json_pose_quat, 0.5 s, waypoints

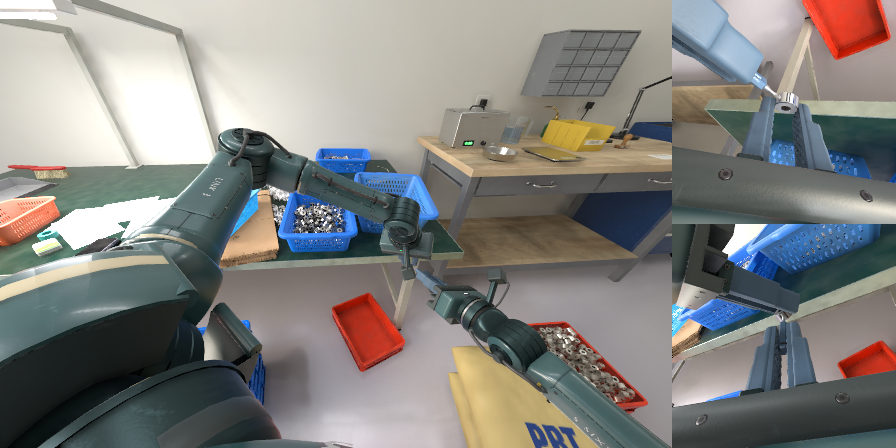R 528 147 88, 45 87 -20, 80 -49 -34, 7. L 558 200 87, 49 -1 -87, -27 95 -16, 18. Camera 97 58 494, 63 55 -55, 65 -76 0
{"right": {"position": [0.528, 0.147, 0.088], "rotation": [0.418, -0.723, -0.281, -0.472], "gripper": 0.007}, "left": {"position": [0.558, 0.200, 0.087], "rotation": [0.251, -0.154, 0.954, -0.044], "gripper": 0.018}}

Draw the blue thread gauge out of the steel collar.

{"right": {"position": [0.528, 0.146, 0.088], "rotation": [0.085, -0.444, -0.636, -0.625], "gripper": 0.000}, "left": {"position": [0.559, 0.200, 0.087], "gripper": 0.000}}
